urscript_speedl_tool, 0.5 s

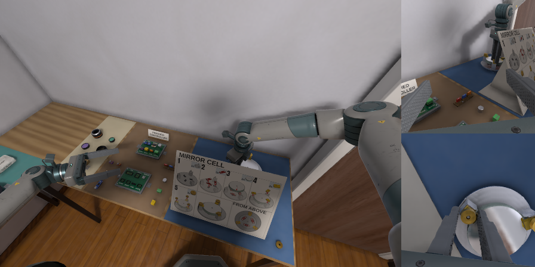R 175 734 434, 1 100 0, 75 -1 66, 32. L -354 598 387, 91 16 39, 41 -22 -88, 128. Base. Camera 1569, 0 74 67, 100 0 0

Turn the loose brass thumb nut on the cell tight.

speedl(in_tool([-0.001, -0.001, -0.001, 0.00, 0.00, -1.15]), a=5) # right
rq_move(255) # right
speedl(in_tool([0.000, 0.000, 0.000, 0.00, 0.00, 0.00]), a=5) # left
rq_move(0) # left
set_base([0.000, 0.000, 0.000])
